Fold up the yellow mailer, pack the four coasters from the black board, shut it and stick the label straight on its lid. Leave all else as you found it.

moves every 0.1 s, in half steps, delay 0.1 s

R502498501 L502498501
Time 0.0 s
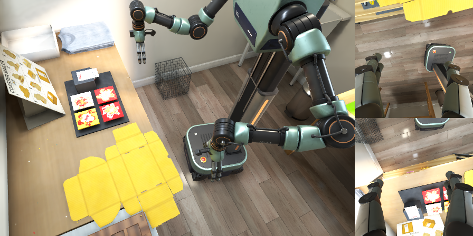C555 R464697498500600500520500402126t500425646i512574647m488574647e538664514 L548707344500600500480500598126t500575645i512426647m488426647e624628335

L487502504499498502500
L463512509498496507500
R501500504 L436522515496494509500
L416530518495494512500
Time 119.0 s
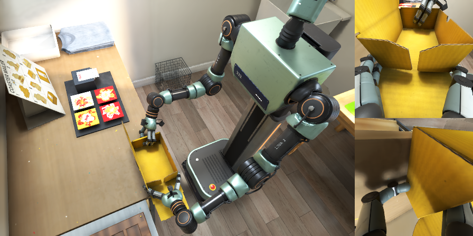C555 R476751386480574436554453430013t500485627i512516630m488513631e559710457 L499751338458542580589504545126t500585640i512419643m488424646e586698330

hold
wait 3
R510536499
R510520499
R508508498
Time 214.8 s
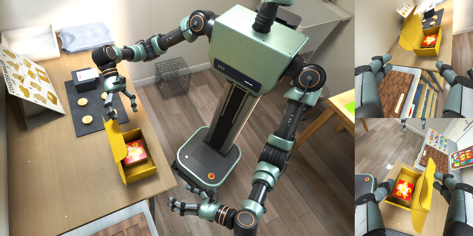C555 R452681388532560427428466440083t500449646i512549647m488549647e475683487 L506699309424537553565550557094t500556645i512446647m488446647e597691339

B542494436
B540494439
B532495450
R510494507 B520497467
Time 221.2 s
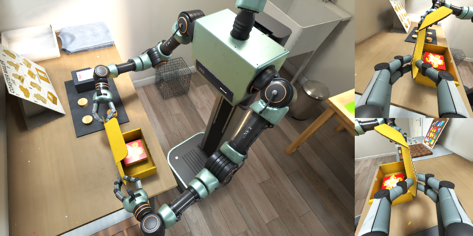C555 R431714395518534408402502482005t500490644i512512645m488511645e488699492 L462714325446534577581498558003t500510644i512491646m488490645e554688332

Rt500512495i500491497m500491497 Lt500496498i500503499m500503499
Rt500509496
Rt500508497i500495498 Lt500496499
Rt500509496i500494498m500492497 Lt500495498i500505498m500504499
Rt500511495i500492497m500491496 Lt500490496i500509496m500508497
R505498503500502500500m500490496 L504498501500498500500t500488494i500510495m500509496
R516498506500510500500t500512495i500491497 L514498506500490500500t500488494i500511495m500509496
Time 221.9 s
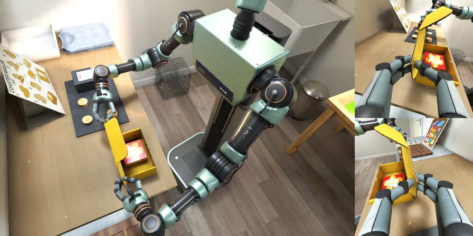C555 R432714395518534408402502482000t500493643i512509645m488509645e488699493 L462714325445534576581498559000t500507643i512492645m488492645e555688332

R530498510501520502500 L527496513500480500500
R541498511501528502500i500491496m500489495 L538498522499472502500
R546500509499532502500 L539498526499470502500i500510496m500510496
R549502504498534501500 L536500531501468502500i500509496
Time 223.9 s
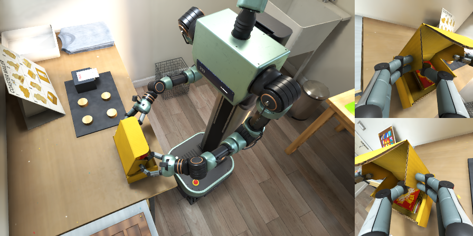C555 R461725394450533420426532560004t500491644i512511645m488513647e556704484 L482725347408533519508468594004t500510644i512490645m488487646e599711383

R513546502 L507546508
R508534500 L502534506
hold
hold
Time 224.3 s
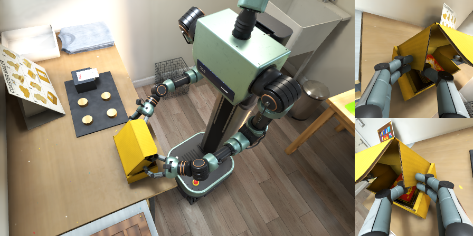C555 R463730395450533420426532560004t500491644i512511645m488513647e557704485 L483730348407533519508468595004t500510644i512491645m488487646e601711383

hold
R501506496t500511495i500490497m500487495 Lt500486494m500516494
R501502496t500508497i500493498m500491497
R501500496t500503499i500498499m500497499
R501498496t500499500i500501500m500501500 L495510504
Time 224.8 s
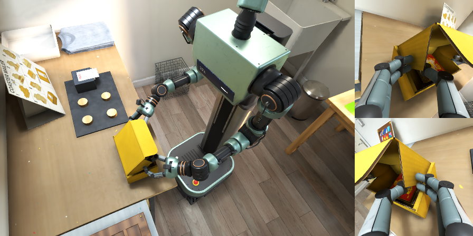C555 R463730395450533420426532560004t500491645i512511646m488513647e557704485 L483730348407533519508468595004t500510644i512491645m488487646e601711383

R499496496t500498500i500502500m500502500
R499494498t500500499i500499500m500499500
R498492499t500500499i500501500m500501500
R503490503t500497500i500503500m500503500
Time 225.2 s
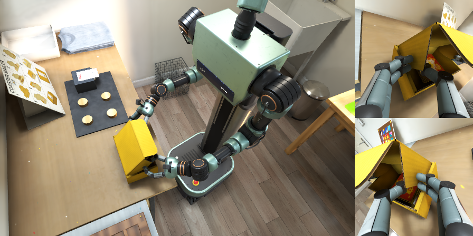C555 R463729394451534420426533559008t500489644i512513646m488515647e557704486 L483730347408533519508468594004t500510644i512491645m488488647e600711383

R528490519t500491500i500507500m500505499
R555492538t500492501i500507501
R556492557t500492501i500509501m500505499
R542488565500498500500t500494500i500506500m500505499
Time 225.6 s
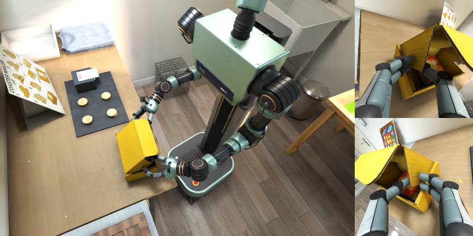C555 R471727401451534420426534559023t500481645i512521646m488521646e565698492 L482731348408534520508467594002t500509644i512492645m488488647e600711383

R524482547502490501500t500495500i500503500m500504500
R512474521503484503500t500495500i500502500m500503500
R507466504504478505500t500496500i500502500m500503500
R508460500506472507500t500495500i500504500m500504500
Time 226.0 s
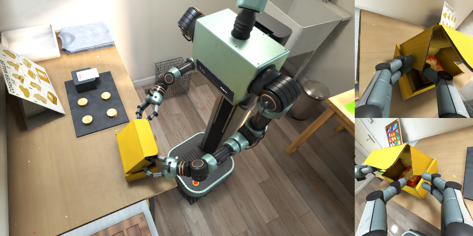C555 R475721407461535415419530550035t500474645i512525646m488526646e558694509 L482731348408534520508467594002t500509644i512492645m488488647e600711383

R507454496509468508500t500496500i500504500m500504500
R505452494509468510500t500496500i500505500m500504500 Lm500516493
R502450491509468510500t500496500i500504500m500504500
R498448486509468508500t500496500i500504500m500504500
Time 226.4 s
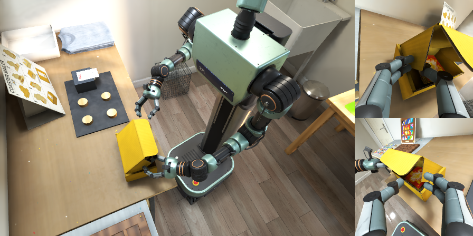C555 R476712406479539410407522531045t500469645i512530646m488530646e537691522 L482731348408534520508467594002t500509644i512492645m488488647e600711383

R492446481510468507500t500495500i500504500m500504500
R488448479511468509500t500496500i500504500m500504500
R484450473511468509500t500495500i500505500m500505500
R482456468513468509500
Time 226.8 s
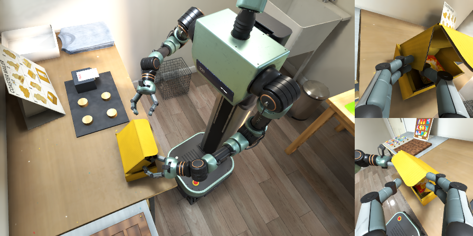C555 R474703402495545411402515513053t500464645i512534646m488535646e513690523 L482731348408534520508467594002t500509644i512492645m488488647e600711383

R479464462512468507500t500495500i500505500m500505500
R477472459512468507500i500504500
R479486458514468504500t500495500i500505500m500505500
R479494456514468504500i500504500
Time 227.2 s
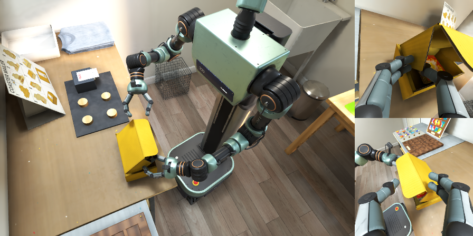C555 R470697394513553416401511492063t500459645i512539646m488539646e503703500 L482731348408534520508467594002t500509644i512492645m488488647e600711383

R482506459513470502500t500495500i500505500m500505500
R485512463513474500500
R488516466512478499500t500495500i500505500m500505500
R489518470510480499500
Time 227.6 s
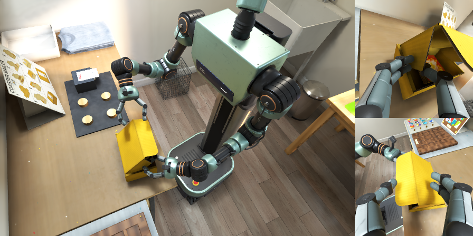C555 R466700386528560425404512474073t500454645i512544646m488544646e499707475 L482731348408534520508467594002t500509644i512492645m488488647e600711383

R491518476508482500500t500495500i500506500m500506500
R492516479506486498500t500497500i500504500m500504500
R493514483506488498500t500495500i500506500m500506500 Lt500487494i500509496m500516492
R494512485506490498500t500496500i500504500m500504500
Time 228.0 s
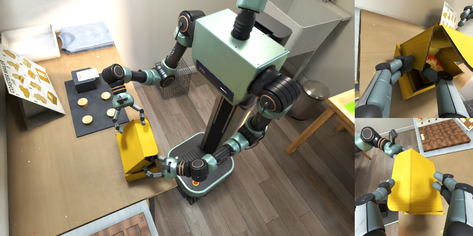C555 R464704381537563431408515464083t500450645i512550647m488550646e497706464 L482731348408534520508467594002t500509644i512492645m488488647e600711383

R497506490
hold
hold
hold
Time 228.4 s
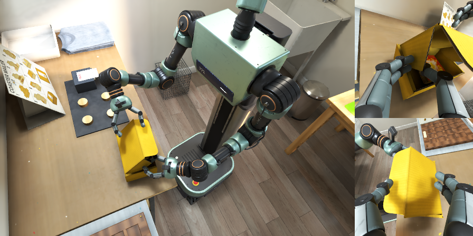C555 R464705380539564433409515462088t500447645i512552647m488552646e496706461 L482731348408534520508467594002t500509644i512492645m488488646e600711383

hold
hold
R516522512499506502500t500501500i500499500m500499500 Lt500482491i500514494m500521489
R531546522499510504500 Lt500483492i500513495m500520491
R530554523499510502500 L501500504t500488495i500509497m500516493
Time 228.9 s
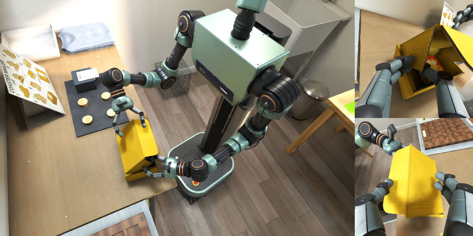C555 R467710382535564432407514465087t500448645i512552647m488552646e502708465 L482731348408534520508467594002t500509644i512493645m488488646e600711383

R518544513498506501500 L501498504t500492497i500506498m500511495
R508526506 L501496502t500497499i500502499m500504499
R502510501501502502500 L501494502t500500499i500500499m500499500
L501492502t500502500i500498500m500498500
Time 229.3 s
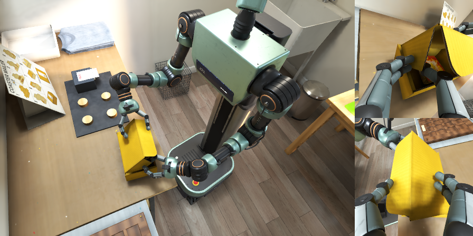C555 R469716383533564430406513468087t500448645i512551647m488552646e507710469 L482730348408534520508467594004t500510645i512492645m488487647e600711383

L501490502t500499500i500500499m500501500
L500490500t500501500i500499500m500500499
R502498501 L507492502t500504500i500496500m500497500
L535490506t500510500i500491501m500493500
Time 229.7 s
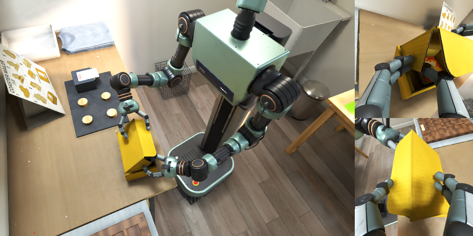C555 R469716383533564430406513468087t500448645i512551647m488552646e507710469 L483728348408534521509466594009t500513645i512489645m488485646e600711383

L569490509t500506500i500494501m500496500
R502502501497500505500t500504500i500496500m500496500 L582492495t500507500i500492501m500495500
R502504501495500512500t500506500i500495500m500495500 L580490474i500494501
R500506500496500516500i500495500m500495500 L576478453m500498500
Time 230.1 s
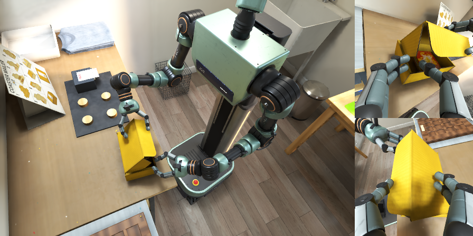C555 R469716383530564429406508468080t500451645i512548646m488548646e508710470 L499726345408534521509466594025t500521645i512481646m488479647e617708377

R499508498496500516500t500505500i500496500m500496500 L575466443
R499508498496500514500t500505500i500496500m500496500 L569460442
R500506500495500512500t500505500m500496500 L562464449
R499506502495500512500t500504500i500497500m500496500 L547472461
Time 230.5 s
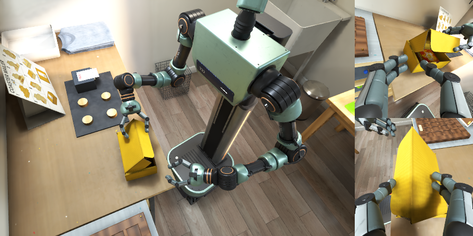C555 R468718383524564427405498468073t500455645i512544646m488545646e512711470 L513719334409535521509466594026t500522645i512479646m488479647e639695351

R498506501496500514500t500505500i500496500m500495500 L522486483
R498506501496500514500t500506500i500495500m500494500
R498506501496500514500t500506500i500495500m500494500
R496508501496500514500t500506500i500495500m500494500
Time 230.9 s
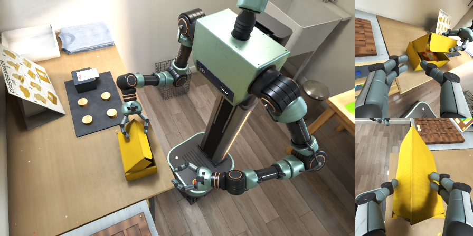C555 R468719383519564426406490468064t500459645i512540646m488541646e515711471 L514718332408534521509466594026t500522645i512479646m488479647e643689345

R498508501496500514500t500506500i500496500m500494500
R498508501495500512500t500506500i500495500m500494500
R498506501495500510500t500507500i500495500m500493500
R498506501496500509500t500508499i500494499m500492499
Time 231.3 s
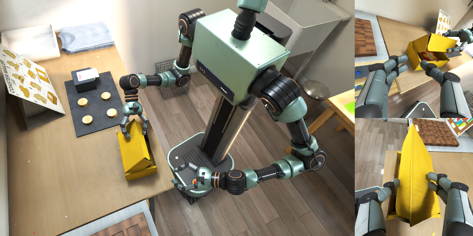C555 R467720383513563424407480468055t500463645i512534647m488537646e518712472 L514718332408534521509466594026t500522645i512479646m488479647e643690345

R498506501496500509500t500509499i500494499m500491499
R503514503496502514500t500509499i500494499m500489499
R514526506492502523500t500509498i500494499
R522534510491500526500t500509498i500494499m500489499
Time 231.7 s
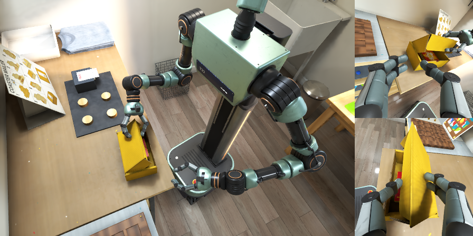C555 R468722383506561421410469469044t500469645i512527645m488534646e524712474 L514718332408534521509466594026t500522645i512479646m488479647e643690345

R524536510492500523500t500505499i500498500m500492499
R519534509t500502501i500501501m500493500
R517528508501500498500t500500501i500503501m500494500
R519522509t500501500i500501500m500496500
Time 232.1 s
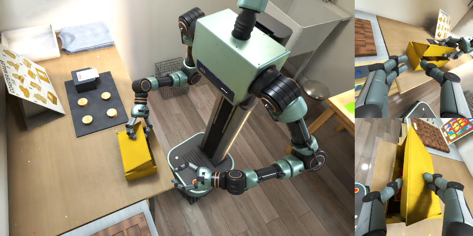C555 R472727384500559419414458470046t500468646i512527646m488536647e534711477 L514718332408534521509466594026t500522645i512479646m488479647e643690345

R526516511502500493500i500499500m500498500
R535512513t500501498i500500499m500498499
R542512515t500500498i500502499m500496499
R540518515t500497499i500504499m500496499
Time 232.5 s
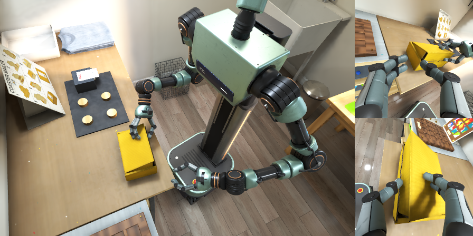C555 R477730386501559419413460470050t500469644i512527645m488544647e541710478 L514718332408534521509466594026t500522645i512479646m488479647e643690345

R533528513t500494501i500509501m500497500
R521532508t500494501i500509501m500496500
R510528505i500507501m500494500
R503524503
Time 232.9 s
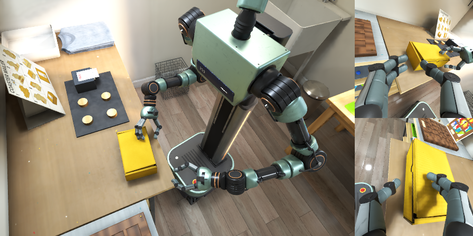C555 R482736387501559419413460470063t500462645i512537646m488546647e547708479 L514718332408534521509466594026t500522645i512479646m488479647e643690345

R501522504m500491500
R503516503m500491500
R503512503t500499501m500491500
Rm500490500
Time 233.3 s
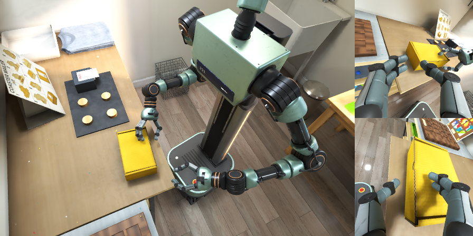C555 R482737388500558419414459470064t500461645i512537646m488547646e547708479 L515718332408534521509466594026t500522645i512479646m488479647e643690345

Rm500488500
Rm500487500
L498498501
Rm500486500
Rm500485499
Rm500484499
Rm500484499 L496500501
Rm500483499
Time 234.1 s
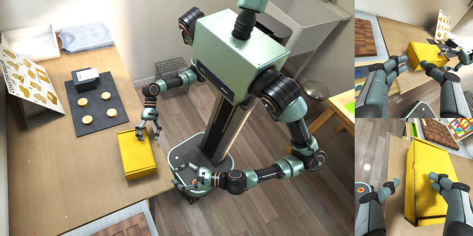C555 R482737387500558419414459471064t500461646i512538646m488545646e547708479 L514718332408534521509466594026t500522645i512479646m488479647e642690345

L496500501
Rm500482499
Rm500481499
R503508503 L501498502498502499500
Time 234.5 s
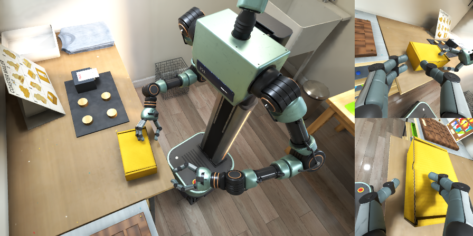C555 R482737387500558419414459471064t500461646i512538646m488545647e547708479 L514718332408534521509466594026t500522645i512479646m488479647e642690345

R503480503m500481498 L504492499481512493500
R502450506t500503499i500498500m500487499 L507484496461524488500
R483436520504502501500t500503500m500495500 L511478495450530485500
R459444539508504506500t500505499i500496500 L513478494447532484500
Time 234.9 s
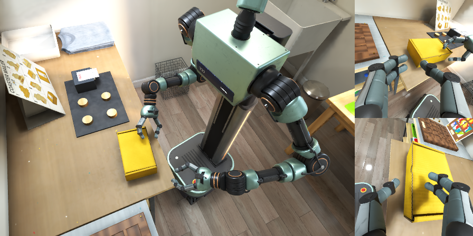C555 R481729389500560420413460470054t500463645i512537646m488531646e545709480 L515716331414545525521487597026t500522645i512479646m488479647e642685336

R434458559510506512500t500502500i500498500 L512478497447532484500
R415468566509508518500t500503500i500498500m500497500 L510480497449532484500
R405480567509508522500t500511498i500492499m500490498 L510480499449532484500
R400492563509508524500t500505500i500496500m500495500 L512480497447532484500
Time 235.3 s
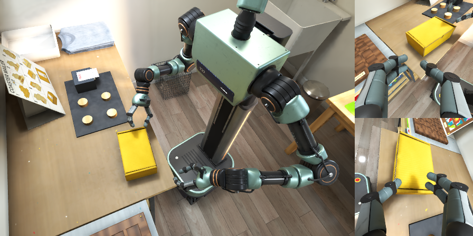C555 R462722403487565425418451471041t500471644i512531646m488527645e522705503 L518712330428565522546522586026t500522645i512479646m488479647e640679326

R400502558509508524500t500504501i500496501m500498501 L512480497447532484500
R402506556509508524500t500503501i500497501m500499501 L513480496447532484500
R409508552508508521500i500496500 L513480496447532484500
R417508545506508519500t500504500i500495500m500496500 L513480496449530484500
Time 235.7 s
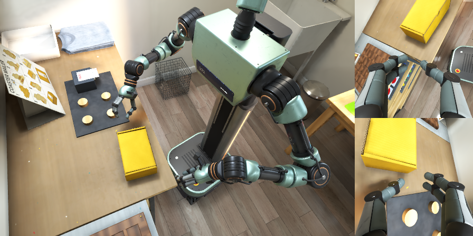C555 R444724413475567430424442471036t500474645i512528647m488526646e505692518 L520709329438578512564542564026t500522645i512479646m488479647e633686327

R430506539505506517500i500495500 L510486499468520489500
R443506531506506515500t500503500i500498500
R466502518t500508498i500495499m500495499 L504500501498502499500
R488500508t500501500i500498500m500499500
